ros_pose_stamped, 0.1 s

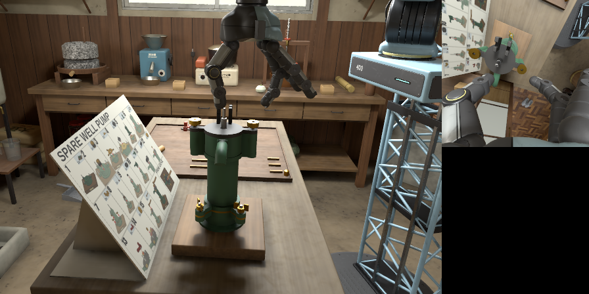R 646 287 1209, 0 0 -100, -100 -1 0, 73, tips 0 -56 176, 30 125 157, 0 40 178, -30 124 157. Base. Camera 859 985 1392, -21 -90 -37, -98 21 2
pose: {position: {x: 0.6461, y: 0.2867, z: 1.2092}, orientation: {x: 0.711, y: -0.703, z: 0.000, w: 0.002}}
gripper: {position: 0.0731}
thumb: {thumb_x: 0.0000, thumb_y: -0.0563, thumb_z: 0.1760}
index: {index_x: 0.0303, index_y: 0.1248, index_z: 0.1569}
middle: {middle_x: 0.0000, middle_y: 0.0400, middle_z: 0.1781}
ring: {ring_x: -0.0303, ring_y: 0.1244, ring_z: 0.1570}
base: {forward: 0.0000, left: 0.0000, turn_left: 0.000}

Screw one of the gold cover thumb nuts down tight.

pose: {position: {x: 0.6398, y: 0.2856, z: 1.2077}, orientation: {x: 0.745, y: -0.667, z: 0.001, w: 0.003}}
gripper: {position: 0.0539}
thumb: {thumb_x: 0.0000, thumb_y: -0.0468, thumb_z: 0.1761}
index: {index_x: 0.0303, index_y: 0.1247, index_z: 0.1570}
middle: {middle_x: 0.0000, middle_y: 0.0286, middle_z: 0.1781}
ring: {ring_x: -0.0303, ring_y: 0.1240, ring_z: 0.1575}
